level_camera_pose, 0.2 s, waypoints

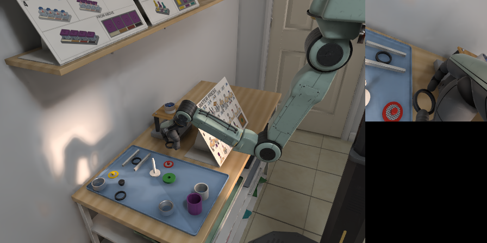R -101 775 1032, 0 100 0, -56 0 83, 25, tips 22 26 129, 23 86 130, 8 53 78, -14 51 69. Base. Camera 877, -3 53 85, 100 6 0
R475694508500600500444500583025t500500500i500500500m500500500r500500500 B500500500

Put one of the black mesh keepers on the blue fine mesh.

R467681526500600499441501580010t500505499i501496498
